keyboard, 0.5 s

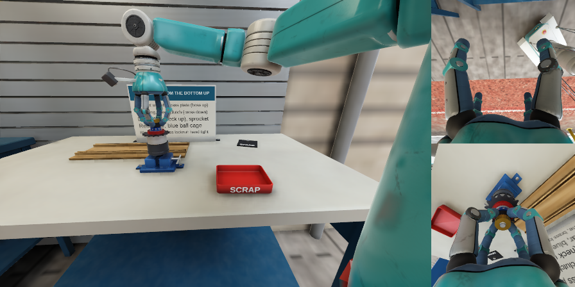R -173 71 409, 0 100 -1, 1 1 100, 23, tips 0 -19 122, 18 0 123, 0 18 122, -18 0 123. L -456 85 4, 0 100 0, 70 0 72, 126, tips 0 73 123, 73 0 123, 0 -73 123, -73 0 123. Base. Head -46 18. Camera 216, 0 32 95, 100 0 0

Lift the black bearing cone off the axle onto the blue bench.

R> r2 q55 x15 thumb 0 2 -1 index -3 0 -2 middle 0 -3 -1 ring 2 0 -1
